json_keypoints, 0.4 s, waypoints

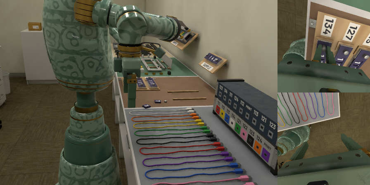R 159 -580 289, 0 0 -100, 0 -100 0, 110. L 271 445 45, 0 0 -100, 100 -1 0, 15. Base. Camera 74 -1277 557, 15 93 -34, 99 -15 3
{"right": {"points": [159.6, -579.7, 409.2, 159.3, -514.7, 289.2, 159.2, -644.7, 289.1]}, "left": {"points": [270.5, 444.4, 164.9, 288.0, 444.6, 44.9, 253.0, 445.0, 44.9]}, "base": [0.0, 0.0, 0.000]}

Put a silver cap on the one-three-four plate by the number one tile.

{"right": {"points": [159.7, -579.7, 409.1, 159.4, -514.7, 289.1, 159.3, -644.7, 289.1]}, "left": {"points": [270.5, 444.9, 161.6, 284.8, 444.8, 41.6, 256.8, 445.0, 41.5]}}
